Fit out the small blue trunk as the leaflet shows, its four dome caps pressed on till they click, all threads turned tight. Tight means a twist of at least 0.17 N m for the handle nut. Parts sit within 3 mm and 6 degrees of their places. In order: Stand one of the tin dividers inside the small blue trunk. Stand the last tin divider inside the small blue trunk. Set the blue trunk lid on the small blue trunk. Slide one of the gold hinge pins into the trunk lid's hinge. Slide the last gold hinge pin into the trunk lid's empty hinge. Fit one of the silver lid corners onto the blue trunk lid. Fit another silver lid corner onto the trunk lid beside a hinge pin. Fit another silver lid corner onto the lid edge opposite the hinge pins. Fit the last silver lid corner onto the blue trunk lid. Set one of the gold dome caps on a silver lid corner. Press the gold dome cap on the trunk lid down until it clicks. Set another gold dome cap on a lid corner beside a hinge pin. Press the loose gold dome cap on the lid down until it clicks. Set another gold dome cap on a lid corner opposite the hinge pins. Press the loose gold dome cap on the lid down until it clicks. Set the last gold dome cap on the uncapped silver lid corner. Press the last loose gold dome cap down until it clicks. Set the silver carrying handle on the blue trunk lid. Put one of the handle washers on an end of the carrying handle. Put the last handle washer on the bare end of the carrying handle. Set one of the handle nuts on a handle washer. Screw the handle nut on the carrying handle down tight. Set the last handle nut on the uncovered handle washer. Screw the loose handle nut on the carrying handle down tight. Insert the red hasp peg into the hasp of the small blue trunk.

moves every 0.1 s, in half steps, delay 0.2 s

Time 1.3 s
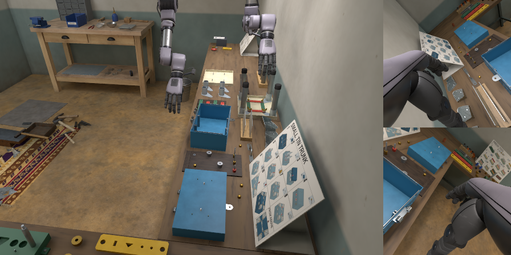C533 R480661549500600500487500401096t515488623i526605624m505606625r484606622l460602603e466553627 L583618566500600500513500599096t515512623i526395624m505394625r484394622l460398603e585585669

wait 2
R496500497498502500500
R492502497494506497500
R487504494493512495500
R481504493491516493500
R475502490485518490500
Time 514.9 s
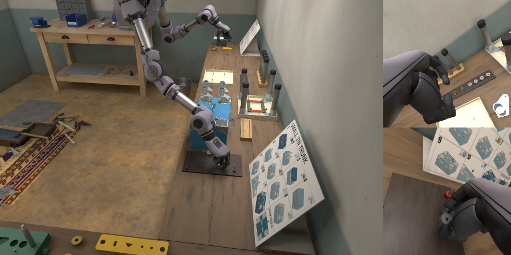C533 R530700483500600500579500439017t515531624i522562625m505563626r489540561l473538556e456614544 L553626713505600500400505506007t515469608i522438609m505457574r489460566l473462559e457618731

R498482500r500501497l500501498
R500462500
R502434498500496500500
R500414502500488498500t501513496r500501498l500501498
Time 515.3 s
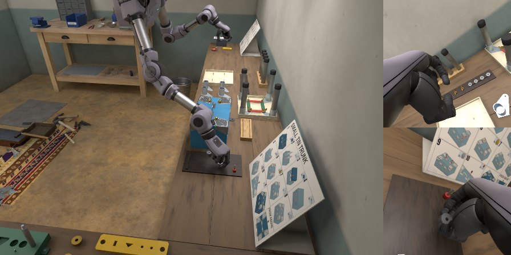C533 R530695483500600500579500439017t515531624i522562626m505563626r488541558l473539553e452615543 L553626713505600500400505506007t515469608i522438609m505457574r489460566l473462559e457618731

R500406512500472498500t501515495i499493497m500491496
R500410526500458498500t501516495i499492497m500490496r500501499
R502414544502450500500t501517494r500501499l500501499
R498424557502448500500
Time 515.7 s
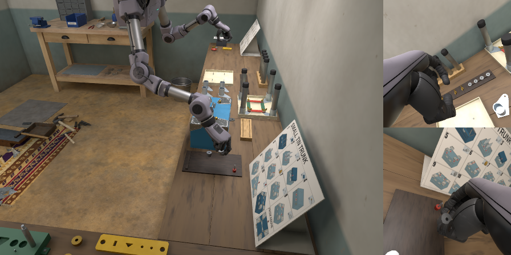C533 R530676485501600499589498455016t515531624i522562625m505562626r488542556l472539551e437613535 L553626713505600499400505506007t515469608i522438609m505457574r489460566l473462559e457618731

R495432567502448500500
R490442572502450502500
R487444579502448502500
R483452577502452502500
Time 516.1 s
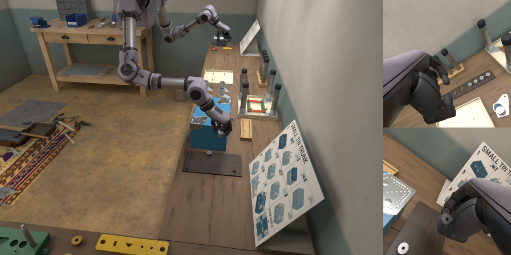C533 R529661499501600499600499491016t515531624i522562625m505562626r488543555l472540551e427608528 L553626713505600500400505506007t515469608i522438609m505457574r489460566l473462559e457618731

R483462567502460502500
R487474548502470502500
R494486527
R497496507502496500500
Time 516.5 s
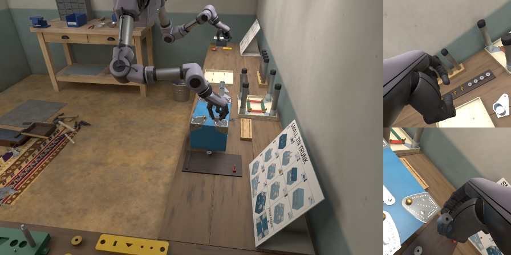C533 R525653513500600499598500521016t515531624i522562625m505562626r488543555l472540551e422604523 L553626713505600500400505506007t515469608i522438609m505457574r489460566l473462559e457618731

R500500502502498500500
hold
R502500500502500500500
hold
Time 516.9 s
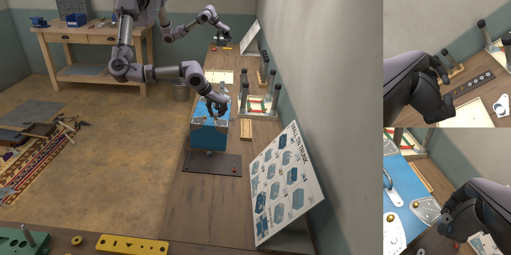C533 R525653515500600500597500523016t515531624i522562625m505562626r488543555l472540551e422603523 L553626713505600500400505506007t515469608i522438609m505457574r489460566l473462559e457618731

hold
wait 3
R500498498
hold
hold
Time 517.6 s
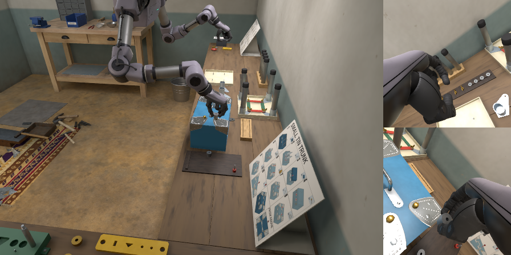C533 R525653514500600500597500523016t515531624i522562625m505562626r488543555l472540551e422603522 L553626713505600500400505506007t515469608i522438609m505457574r489460566l473462559e457618731

hold
R500496500 L500496500
R500484500e502486502 L500484500e500484500
R502468500e502468502 L500466500e500466500
R502454500e500456500 L500454500e502456502
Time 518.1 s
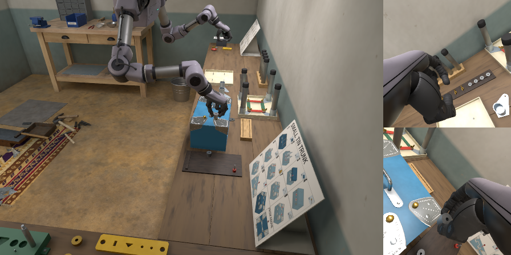C533 R525652514500600500597500523016t515531624i522562625m505562626r488543555l472540551e422601522 L553625713505600500400505506007t515469608i522438609m505457574r489460566l473462559e457617731

R500450500e499454494 L500452500e505456503
R498452500t501514496i500494498m500491496e499456496 L500454500e504458501
R500456500t501511497i500495498m500492496e500458498 L500456500e502460500
R500460500e500460500 L500460500e500460500
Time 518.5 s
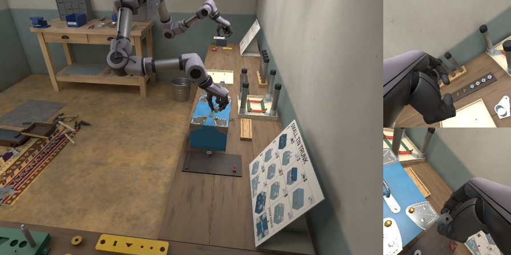C533 R525642514500600500597500523016t515531624i522562625m505562626r488543555l472540551e422592521 L553615713505600500400505506007t515469608i522438609m505457574r489460566l473462559e458608732

R500466500t501512497i500495499m500492497e501464504 L500464500e498462498
R500474500m500493497e503470510 L500474500e493464495
hold
hold
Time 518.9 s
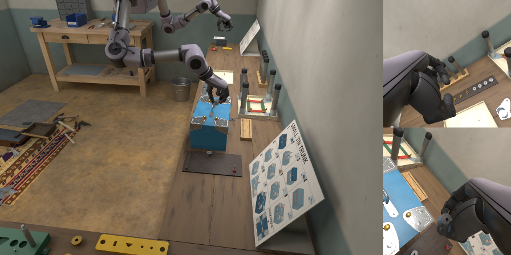C533 R525634514500600500597500523017t515530624i522562625m505562625r488543555l472540551e422583522 L553606713505600500400505506007t515469608i522438609m505457574r489460566l473462559e457599732

Rt501514496i500494498m500492497
Rt501516496i500493498m500491497
Rt501518494i499492497m500490496
R498504502500498500500t501517495
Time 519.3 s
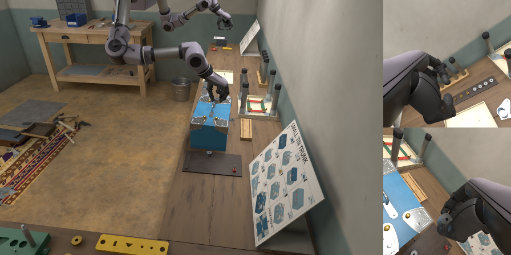C533 R525633514500600500597500523017t515530624i522562625m505562625r488543555l472540551e422583522 L553606713505600500400505506007t515469608i522438609m505457574r489460566l473462559e457599731

R496520517500488500500
R495540537500474500500
R494560555500462500500
R493570564500456500500t501515495i500494498m500491496
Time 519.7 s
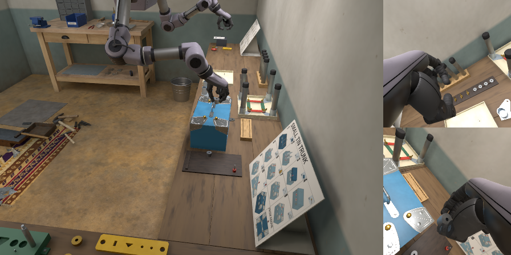C533 R524636517500600500596500529016t515531624i522561625m505562626r488543555l472540551e423586525 L553606713505600500400505506007t515469608i522438609m505457574r489460566l473462559e457599731

R493574566500456500500t501516495i500493498
R494568555500464500500t501517495m500490496
R494558541500480500500
R494544529500492500500
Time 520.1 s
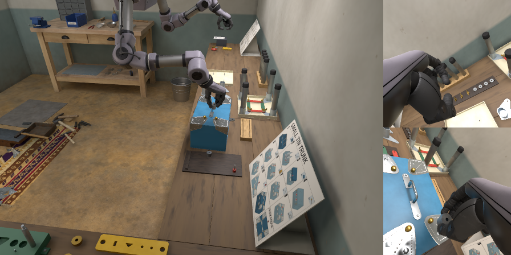C533 R523651530500600500582500557016t515531624i522562625m505562626r488543555l472540551e428596538 L553606713505600500400505506007t515469608i522438609m505457574r489460566l473462559e457599731

R494526515
hold
hold
hold
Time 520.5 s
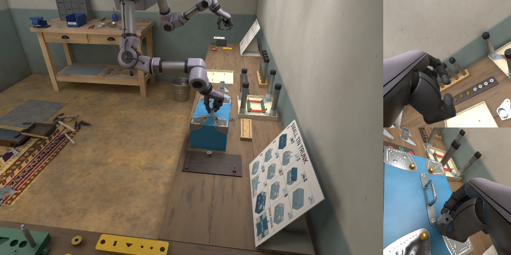C533 R522659536500600500578500563016t515531624i522562625m505562626r488543555l472540551e429598542 L553606713505600500400505506007t515469608i522438609m505457574r489460566l473462559e457599731

R499502504
R497506508
R497508510
R497508510
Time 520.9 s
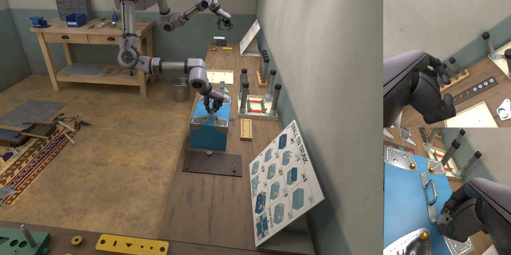C533 R521660536500600500578500563016t515531624i522562625m505562626r488543555l472540551e428599543 L553606713505600500400505506007t515469608i522438609m505457574r489460566l473462559e457599731

R499508506
R500508502
R500506500
R500506500
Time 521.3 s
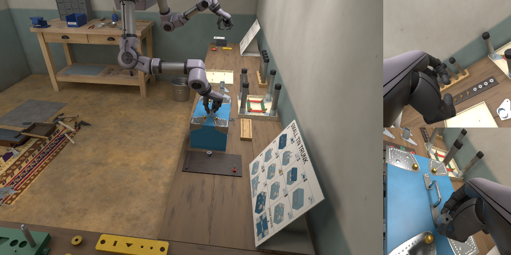C533 R521662538500600500578500562016t515531624i522562625m505562626r488543555l472540551e428599545 L553606713505600500400505506007t515469608i522438609m505457574r489460566l473462559e457599731

hold
hold
hold
R500500500500524500500
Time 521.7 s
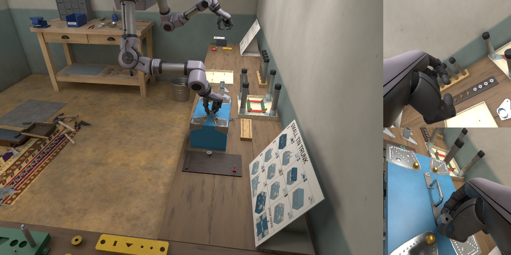C533 R521663538500600500578500563016t515531624i522562625m505562626r488543555l472540551e428600545 L553606713505600500400505506007t515469608i522438609m505457574r489460566l473462559e457599731

R502500500500552500500
R502500500500582500500t501514496i500493498m500491496
R502500500498606502500t502515496
R502500500498612500500t502517495i499492498m500491496
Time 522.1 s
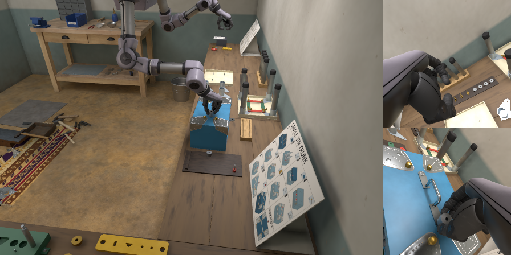C533 R521663538500600500592500540016t515531624i522562625m505562626r488543555l472540551e422602551 L553606713505600500400505506007t515469608i522438609m505457574r489460566l473462559e457599731

R502500500498616498500
R502500500498616500500
R502500500498614500500
R502502500496616503500
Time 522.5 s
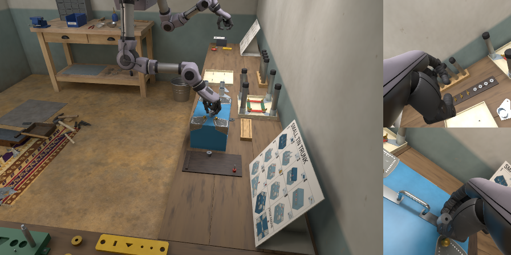C533 R521663538500600501590501457016t516531625i522562625m505562625r488543555l472540551e423608573 L553606713505600500400505506007t515469608i522438609m505457574r489460566l473462559e457599731

R502502500496616503500
R502500500498618502500
R502500500498618502500
R502500498498618502500
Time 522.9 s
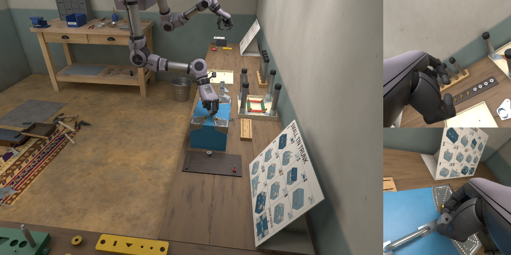C533 R522663538500600501526501404016t515530625i522561625m505562625r488543555l472540551e439608585 L553606713505600500400505506007t515469608i522438609m505457574r489460566l473462559e457599731

R502500498500618502500
R502500498500618502500
R502500498501614504500
R502500498503592504500
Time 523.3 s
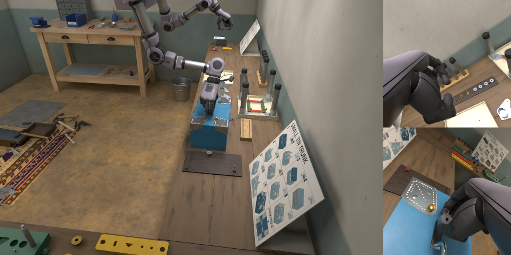C533 R522663537501600500442501418016t514531625i522561625m505562625r488543555l472540551e462602582 L553606713505600500400505506007t515469608i522438609m505457574r489460566l473462559e457599731

R500498498502568502500
R500500500502536502500
R500500500502512502500
hold
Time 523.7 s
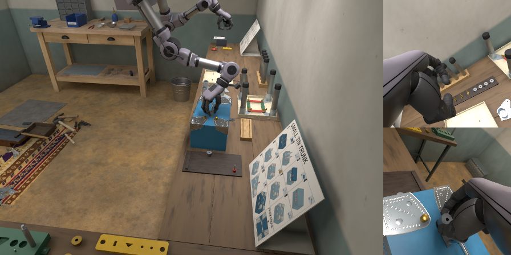C533 R522663537500600499406500466016t514531625i522561625m505562625r488543555l472540551e473596575 L553606713505600500400505506007t515469608i522438609m505457574r489460566l473462559e457599731

hold
Rt502509498i500496499m500495498
Rt499500500i500499500m500499500
R500498500t500499500i500501500m500501500
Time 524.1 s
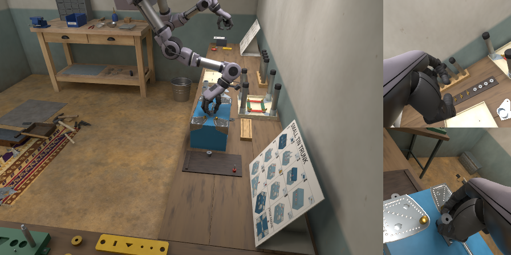C533 R522663537500600500405500468018t514530625i522562626m505563626r488543555l472540551e473595575 L553606713505600500400505506007t515469608i522438609m505457574r489460566l473462559e457599731

hold
R500500500t500500499i500501500m500501500
Rt500499500i500501500
Rt500496500i501505500m500505500r500500501
Rt501495500i501507500m500506499r500498505l500499504
Rt501497500i500505500m500504500r500497506l501497505
Rm500501500r500498507l501498506
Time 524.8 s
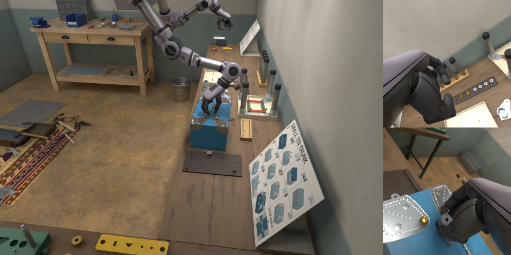C533 R522663537500600500405500468025t514526625i522566626m505567626r488543556l472540551e473595575 L553606713505600500400505506007t515469608i522438609m505457574r489460566l473462559e457599731

Rr500500506l500499504
Rt500501500i500499500r500500504l500500503
Rl500500502
Rr500500501
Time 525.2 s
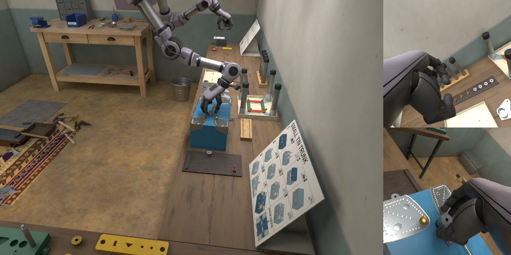C533 R522663537500600500405500468031t515524625i522570626m505569626r489540564l473538558e473595575 L553606713505600500400505506007t515469608i522438609m505457574r489460566l473462559e457599731

R500498500l500500501
hold
R500500500500488500500
R500500500500468500500
R500500502500442500500
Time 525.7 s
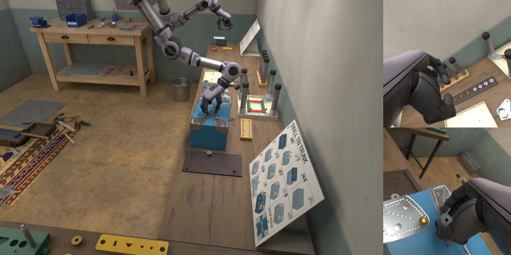C533 R522662537500600500406500467029t515525625i522569626m505569626r489540566l473538559e473596576 L553606713505600500400505506007t515469608i522438609m505457574r489460566l473462559e457599731

R500502502500416500500
R500502502500402500500
R500500502500394498500
R500500502500394498500
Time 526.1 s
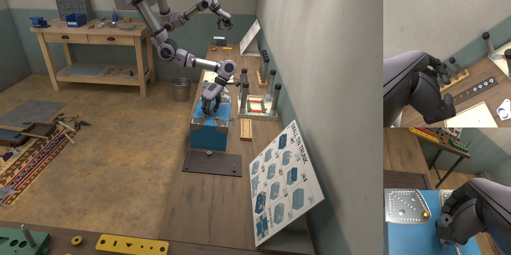C533 R522663537499600501432500426029t515525625i522569626m505569626r489540566l473538559e461602582 L553606713505600500400505506007t515469608i522438609m505457574r489460566l473462559e457599731

R498500502498394498500
R498500500498394498500
R498500500500396498500
R498500500502396498500
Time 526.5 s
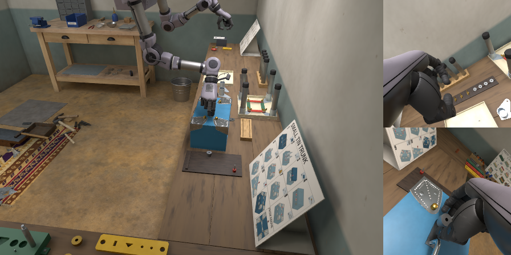C533 R522663538499600500505500400029t515525625i522569626m505569626r489540566l473538559e440608585 L553606713505600500400505506007t515469608i522438609m505457574r489460566l473462559e457599731

R498498500502394498500
R498498500502396498500
R500498500502394498500
R500498500502396498500
